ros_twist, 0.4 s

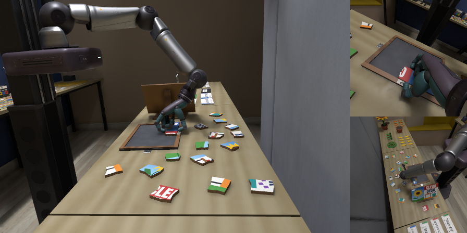R 448 -19 8, 3 -34 -94, -100 -9 0, 30, tips 16 16 107, 16 78 108, 6 44 71, -10 41 63, -22 41 56. Base. Camera 580 -870 319, -13 95 -27, 99 11 -7

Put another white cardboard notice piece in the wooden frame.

twist: {linear: {x: 0.003, y: -0.032, z: 0.040}, angular: {x: 0.03, y: 0.01, z: 0.23}}
gripper: {position: 0.035}
thumb: {thumb_x: -0.001, thumb_y: -0.011, thumb_z: 0.009}
index: {index_x: -0.003, index_y: 0.008, index_z: 0.013}
middle: {middle_x: 0.000, middle_y: 0.000, middle_z: 0.003}
ring: {ring_x: 0.000, ring_y: 0.000, ring_z: 0.002}
little: {little_x: 0.002, little_y: -0.002, little_z: 0.002}
cmd_vel: {linear: {x: 0.000, y: 0.000}, angular: {z: 0.000}}
